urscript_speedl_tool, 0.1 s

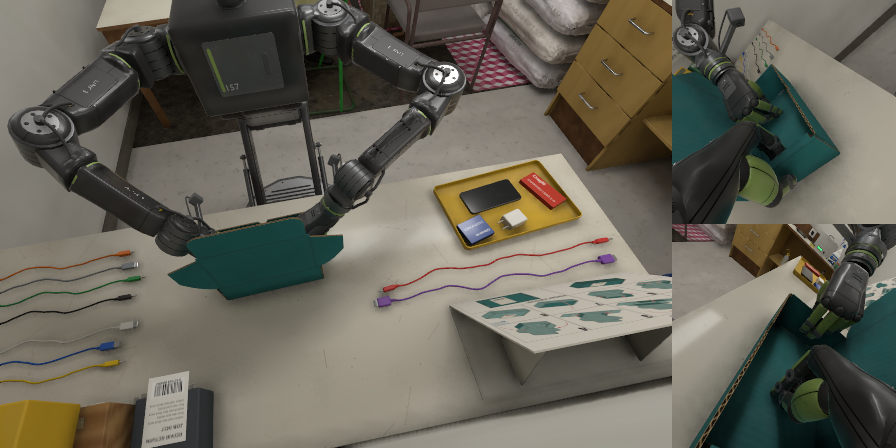R -228 740 355, 2 100 1, 98 -2 18, 0, tips 14 50 119, 24 43 123, 6 36 120, -10 41 61, -22 40 55. L -91 715 384, 2 99 -13, 97 1 24, 5, tips 15 -33 123, 22 -53 123, 6 -54 122, -10 -44 56, -22 -42 51. Base. Camera 755, -4 85 52, 100 5 0

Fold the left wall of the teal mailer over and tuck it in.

speedl(in_tool([-0.001, 0.003, 0.000, 0.00, 0.00, 0.00]), a=5) # right
rq_move(255) # right
set_thumb([0.000, 0.000, 0.000]) # right
set_index([0.000, 0.000, 0.000]) # right
set_middle([0.000, 0.000, 0.000]) # right
set_ring([0.000, 0.000, 0.000]) # right
set_little([0.000, 0.000, 0.000]) # right
speedl(in_tool([-0.001, -0.006, 0.001, -0.10, -0.01, 0.02]), a=5) # left
rq_move(255) # left
set_thumb([0.000, 0.000, 0.000]) # left
set_index([0.000, 0.000, 0.000]) # left
set_middle([0.000, 0.000, 0.000]) # left
set_ring([0.000, 0.000, 0.000]) # left
set_little([0.000, 0.000, 0.000]) # left
set_base([0.000, 0.000, 0.00])
